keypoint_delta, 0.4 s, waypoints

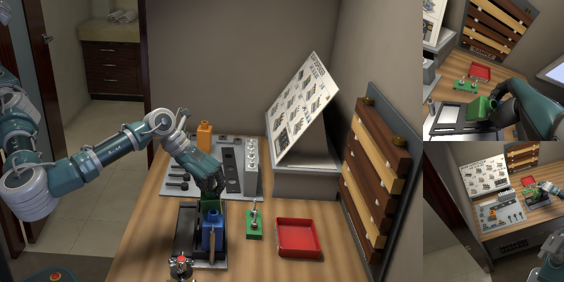R 7 585 825, 12 99 10, 91 -7 -41, 17, tips 15 32 124, 23 64 125, 6 63 125, -10 43 56, -22 42 51. Base. Camera 750, 1 47 88, 100 -2 0

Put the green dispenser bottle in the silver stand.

R496505496515498494486500507t501526490i498486495m500487494r500500500l501499501 B500500500
